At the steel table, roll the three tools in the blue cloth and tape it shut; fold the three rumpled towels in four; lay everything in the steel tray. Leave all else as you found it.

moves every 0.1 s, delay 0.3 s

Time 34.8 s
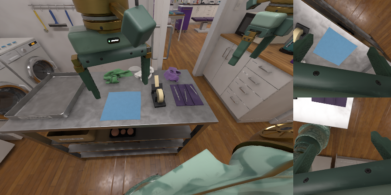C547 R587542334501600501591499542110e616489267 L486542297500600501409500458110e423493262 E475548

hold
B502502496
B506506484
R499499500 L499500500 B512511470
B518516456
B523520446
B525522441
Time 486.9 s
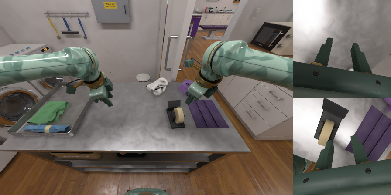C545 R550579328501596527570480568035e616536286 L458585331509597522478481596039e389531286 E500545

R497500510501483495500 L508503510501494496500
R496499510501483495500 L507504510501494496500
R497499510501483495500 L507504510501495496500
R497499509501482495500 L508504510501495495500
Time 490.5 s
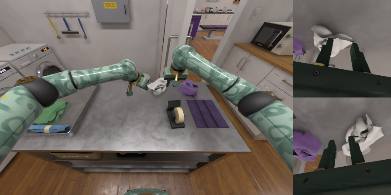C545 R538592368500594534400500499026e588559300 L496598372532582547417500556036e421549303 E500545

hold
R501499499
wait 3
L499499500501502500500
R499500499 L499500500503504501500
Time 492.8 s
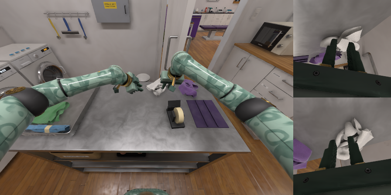C545 R531597368489592538401489497023e588564299 L492601374553572545480459589022e412555299 E500545

R494507500 L507507504512512506500
R494507499501499502500 L508507504512512506500
R494506499 L508507505512512506500
R495506500500500502500 L508507504512512506500
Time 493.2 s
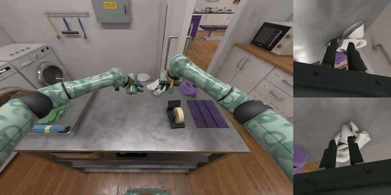C545 R528600368486591539401487496023e587566298 L494603376556569546502444583022e413558299 E500545

R494507500500500502500 L507506504513512506500
R494507500501500502500 L508507504513512506500
R495506499501500502500 L508507505512512506500
R495506499500499502500 L508506505512511506500
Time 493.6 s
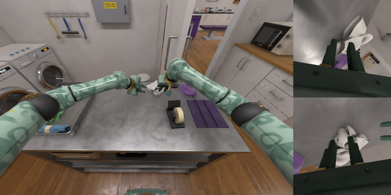C545 R526603368483590539401484495023e586569298 L497607378558566548523431569022e416561299 E500545

R495506500 L507506503511510505500
R496505500501500501500 L505505503510509505500e506503501
R497503500501500501500 L504503502507507503500e504500501
R498501499 L503501501504504502500e503501500
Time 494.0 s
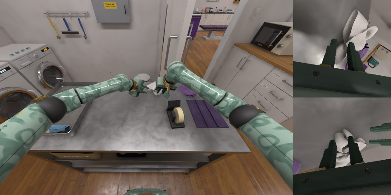C545 R523606368480590540402481495023e585571297 L501610380560563549540423549022e420564300 E500545

R499500499
hold
hold
R500502501500500501497 L502499500
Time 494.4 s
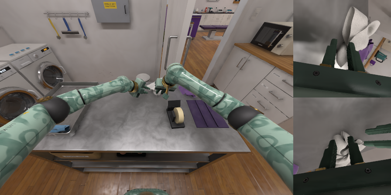C545 R522607368480589540402480494023e585572297 L503612381561562549548421538022e423566300 E500545

R499505503 L504498501
R498507504 L506497503
R498508504 L508497504
R499508503 L509498505
R498506503 L509499505
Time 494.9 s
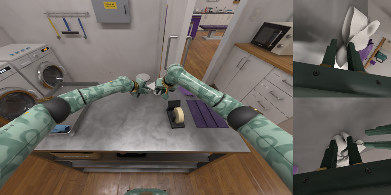C545 R522609369479589540402479494020e584572297 L503611382561562549548421539022e424566300 E500545

R498505503 L508499505
R498505502 L508499505
R499505502 L506500505
R500503501 L505499504501500500497
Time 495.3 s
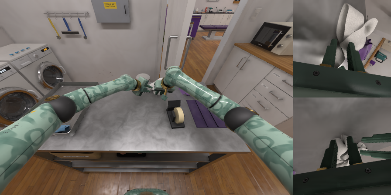C545 R521612371479589540402479494020e582574297 L507611384561562549548421539022e429565301 E500545

R500501500 L502499502500500500496
hold
hold
hold
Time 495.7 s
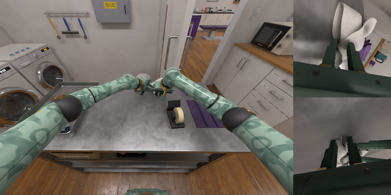C545 R521615372479589540402479494020e581574297 L510611386561562549548421538019e433566302 E500545

hold
L500499499501500500503
hold
L500500499500500500497
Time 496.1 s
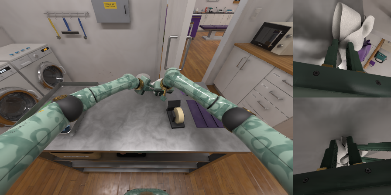C545 R521615372479589540402479494020e581574297 L510611386561562549548421539018e434566302 E500545

hold
hold
R500500500 L500500500
R499501500 L500501500
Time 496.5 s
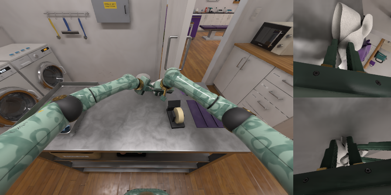C545 R521615372479589540402479494020e581574297 L510611386561562550548421538018e434566302 E500545

R499501500 L500502500
L500502499500500500503
R500500500
L500500500500500500497
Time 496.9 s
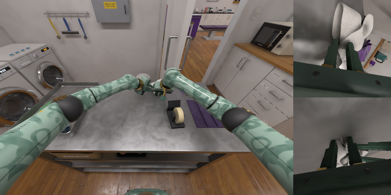C545 R520615372479589540402479494020e581574297 L510611386561562549548421538018e434566302 E500545

hold
R500499499500500500480 L500499499500500500491
L500499499500500500491
L499499500500500500495
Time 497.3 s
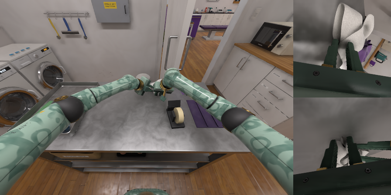C545 R520615372479589540402479494020e581575297 L510612386562562549548421538018e434566302 E500545

hold
L500500499
hold
hold
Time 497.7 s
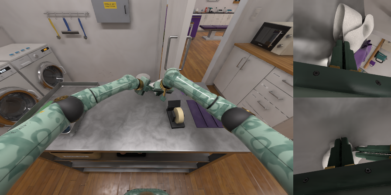C545 R520615372479589540402479494002e581575297 L510612386562562549548421538003e434566302 E500545

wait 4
R500497499500502500500 L498497499499499500500
R500495499499503501500 L495494498497498500500
R500491498498505502500 L490489496495497501500
R500487497497507502500 L487484494492496503500
R500483496496509502500 L483481493490495503500
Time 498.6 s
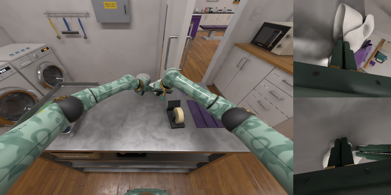C545 R520615372479589540402479496002e581574297 L510612386561562549548422539003e434566302 E500545

R500481496495511503500 L482480492489494503500e486476504
R499480496495512503500 L481479492490492504500
R498480496496513503500 L480479492491491505500
R497480495497515503500 L480479491492491505500
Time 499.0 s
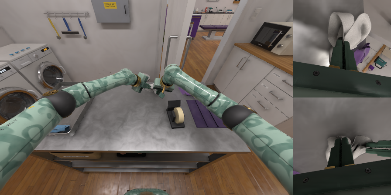C545 R521610371481590539403476507002e580572298 L504606384556569546547428550003e428560303 E500545

R496479495497515503500 L480479490493490505500
R496479496497515503500 L480480490493489506500
R496479496497516503500 L480480490493489506500
R496479496497516503500e492490505 L480479490493489506500
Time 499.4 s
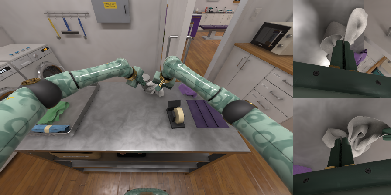C545 R520601369484591537408472528002e579568300 L495596381546578543543438565003e422549304 E500545

R496479495497516503500 L480479490493489505500
R496479495497516503500 L480479490493489505500
R496479495497516503500 L480480490493490506500
R496479495498516503500 L480479489494490506500
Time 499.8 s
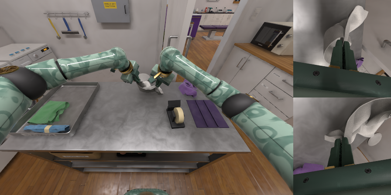C545 R518592368488592537419470550002e577562302 L487588376533585542536448578003e417539303 E500545

R496478495498515503500 L481478488494490505500
R495478493497514503500 L482479488495491504500
R495477491498514503500 L483478487496492503500
R496476490498514503500 L484477486497493503500
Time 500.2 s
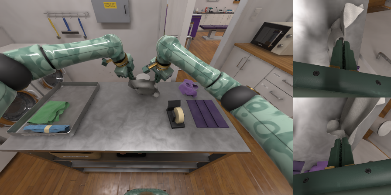C545 R516582366493593536435468569002e574556305 L478579372520590538526458587003e415530301 E500545

R497475489498514503500 L484476485498494503500e491479491
R498476489499514502500e499487500 L484477485498495503500e491479490
R498476489499514502500e497478501 L483477486498494503500
R499476490498514502500 L481478486498494503500
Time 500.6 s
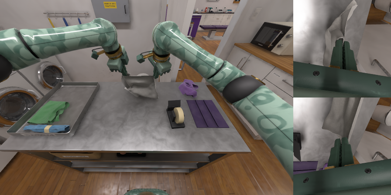C545 R513572362495594534453468582002e572547306 L471569366512593535516464592003e412522298 E500545

R500475490498514502500 L480477485499494503500
R501476490499515501500 L479478485499494504500
R503475492499515501500 L478478486498494505500
R505478494499514500500 L478480488498495505500
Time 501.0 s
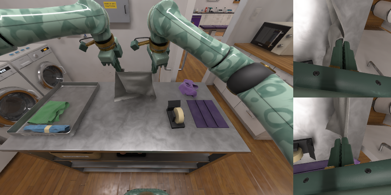C545 R510561357496594533472467590002e571538306 L466559359508594533508466594003e407514294 E500545

R505482494499512499500 L481483490498496505500
R506487497500509498500 L483488493499497505500
R508491500500506498500 L486493496499498505500
R510496502 L488497499
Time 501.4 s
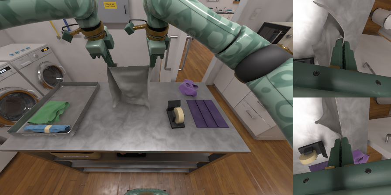C545 R507551352496595531491469595002e569527306 L460550353505594532501468595003e403508289 E500545

hold
hold
hold
hold
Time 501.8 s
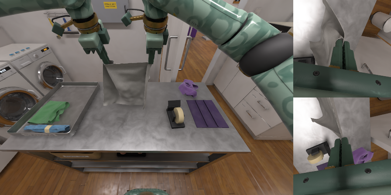C545 R506547350495595530499470595002e569523305 L458546350504595531498469595003e403506287 E500545

hold
hold
hold
hold
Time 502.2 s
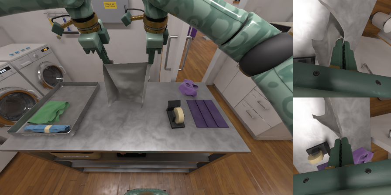C545 R506547350495595530499470595002e569523305 L458546350504595531498469595003e403505287 E500545

hold
hold
hold
hold
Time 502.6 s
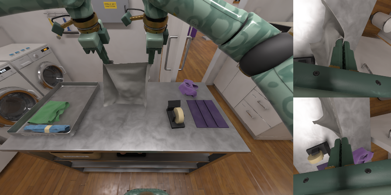C545 R506547350495595530499470595002e569523305 L458546350504595531498469595003e403505287 E500545

hold
hold
hold
hold
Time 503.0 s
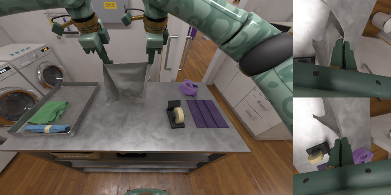C545 R506547350495595530499470595002e569523305 L458546350504595531498469595003e403505287 E500545

hold
hold
hold
hold
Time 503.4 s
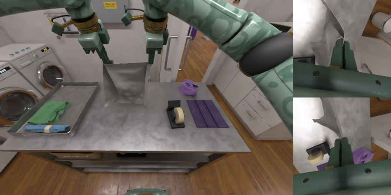C545 R506547350495595530499470595002e569523305 L458546350504595531498469595003e403505287 E500545

hold
hold
hold
hold
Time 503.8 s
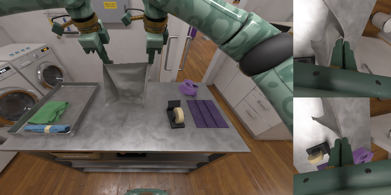C545 R506547350495595530499470595002e569523305 L458546350504595531498469595003e403505287 E500545

hold
hold
hold
hold
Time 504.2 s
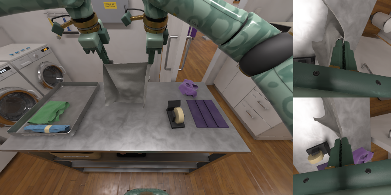C545 R506547350495595530499470595002e569523305 L458546350504595531498469595003e403505287 E500545

hold
hold
hold
hold
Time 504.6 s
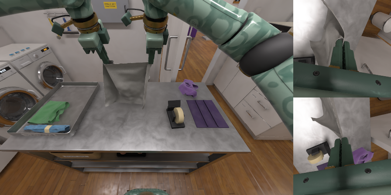C545 R506547350495595530499470595002e569523305 L458546350504595531498469595003e403505287 E500545

hold
hold
hold
hold
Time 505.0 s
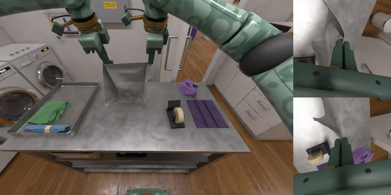C545 R506547350495595530499470595002e569523305 L458546350504595531498469595003e403505287 E500545

hold
hold
hold
hold
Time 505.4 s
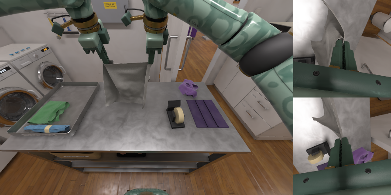C545 R506547350495595530499470595002e569523305 L458546350504595531498469595003e403505287 E500545

hold
hold
hold
hold
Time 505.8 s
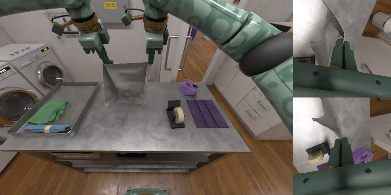C545 R506547350495595530499470595002e569523305 L458546350504595531498469595003e403505287 E500545

hold
hold
L491500501500499503500
L492500501500499501500
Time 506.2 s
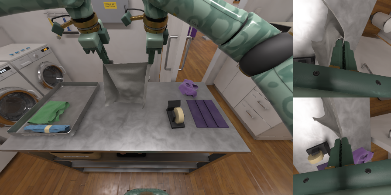C545 R506547350495595530499470595002e569523305 L458546350504595531498469595003e403505287 E500545

L494499501500500498500
L497498501500500494500
R510500503501502496500 L499497501500499491500
L500495501500500489500
L499494500500500488500
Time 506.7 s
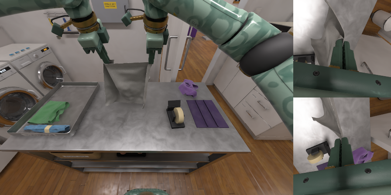C545 R506547350496595530499470595002e569523305 L459545351508595531496469595003e402506287 E500545

L499494500500500487500
L498493500499501487500
L498492500499501487500
L498491500499500486500
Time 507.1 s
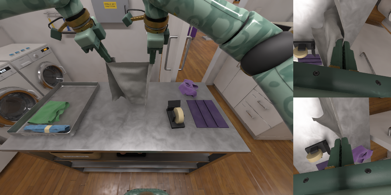C545 R507547351498595531499469595002e569522305 L461544351526591531490471595003e396511285 E500545

L498491500499501486500
L498491500499501486500
L498491500499500486500
L500491500499501487500
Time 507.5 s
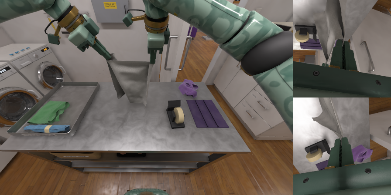C545 R508547351498595531499469595002e569522305 L462540351546584530485475596003e391516283 E500545

L500492500499501489500
L500494500500500492500e496502496
L499496500500500495500e496501496
L499497500500500497500
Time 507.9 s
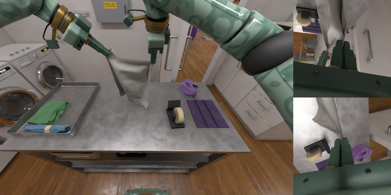C545 R508547351499595531499469595002e569522305 L462537351562573528481480596003e387521282 E500545

hold
hold
hold
hold
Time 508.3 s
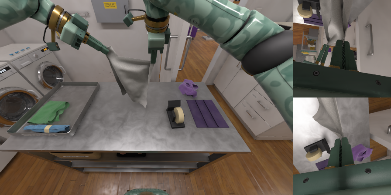C545 R508547351499595531499469595002e569522305 L462535351569567527480482596003e386523280 E500545

hold
hold
hold
hold
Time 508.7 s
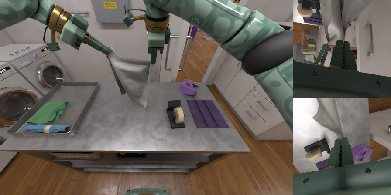C545 R508547351499595531499469595002e569522305 L462535351569567527480482596003e386523280 E500545

L499498499500500500508
hold
L499498500
L499499500
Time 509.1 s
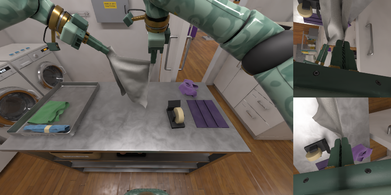C545 R508547351499595531499469595002e569522305 L462535351569567527480482596003e386523280 E500545

L498499500
L497498499
L496497499
L496497499
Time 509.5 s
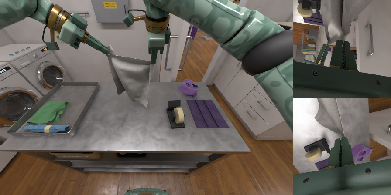C545 R509547351500595531499469595002e569522305 L462535351569567527480482596003e385522280 E500545

L496498500
L497498500
L497498499
L496498499
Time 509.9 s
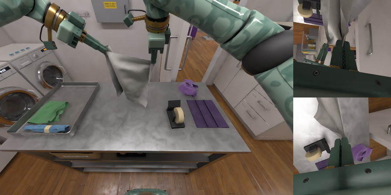C545 R509547351500595531499469595002e569522305 L460534351569567527480482596003e385522280 E500545

L495498499
L496498499
L498498499
L499498500
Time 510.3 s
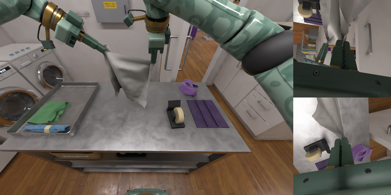C545 R508547351499595531499469595002e569522305 L459534351569567527480482596003e385523279 E500545

L499499500
hold
hold
hold
